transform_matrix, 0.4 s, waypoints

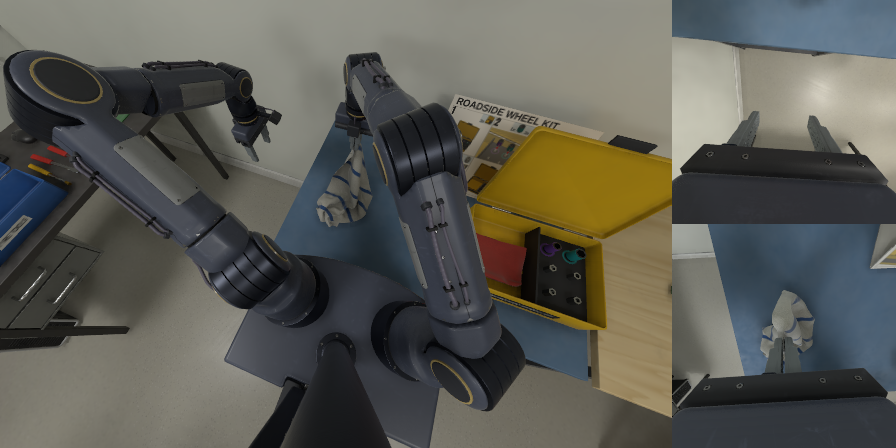R 514 145 219, 0 0 -100, 4 -100 0, 3. L 428 427 182, 0 0 -100, -100 0 0, 70. Base. Head 21 67. Camera 27 23 786, 37 14 -92, 35 -94 0
right matrix: 0.999 0.043 0.001 0.514 0.043 -0.999 0.004 0.145 0.001 -0.004 -1.000 0.219; gripper: 0.003
left matrix: -0.001 -1.000 0.005 0.428 -1.000 0.001 0.000 0.427 0.000 -0.005 -1.000 0.182; gripper: 0.070
base: 0.000 0.000 0.000
head: 0.359 1.168

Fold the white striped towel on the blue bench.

right matrix: 0.855 0.518 0.002 0.510 0.518 -0.855 -0.004 0.099 0.000 0.004 -1.000 0.216; gripper: 0.004
left matrix: 0.000 -1.000 0.001 0.442 -1.000 0.000 0.001 0.399 -0.001 -0.001 -1.000 0.174; gripper: 0.069
base: 0.000 -0.001 0.000
